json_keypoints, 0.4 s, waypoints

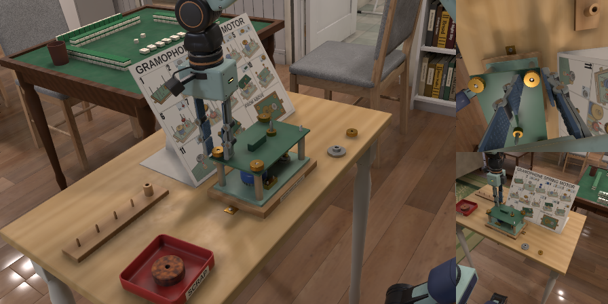R 552 -28 123, 0 -1 -100, 99 -14 0, 37. Camera 189 698 611, 36 -77 -53, -92 -37 -10
{"arm": {"points": [552.2, -26.4, 243.4, 523.7, -23.6, 123.5, 579.7, -31.5, 123.3]}}

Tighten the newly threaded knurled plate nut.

{"arm": {"points": [551.8, -26.3, 243.4, 538.7, -40.5, 123.5, 565.0, -13.7, 123.3]}}
